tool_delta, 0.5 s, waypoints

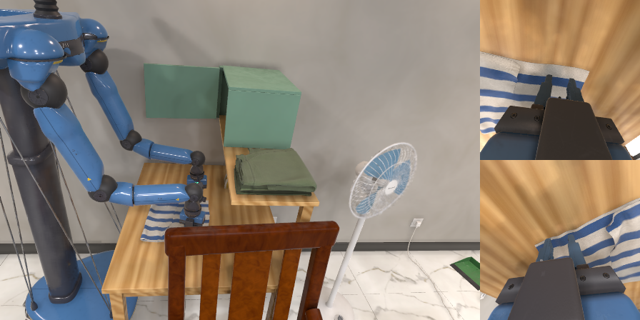R -109 894 959, 0 100 4, -98 -1 18, 32. L -123 897 1227, 3 100 0, 99 -3 10, 32. Base. Camera 932, 5 47 88, 99 -10 0

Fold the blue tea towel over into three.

R465458508498505470500 L495546504505500500500 B500500500
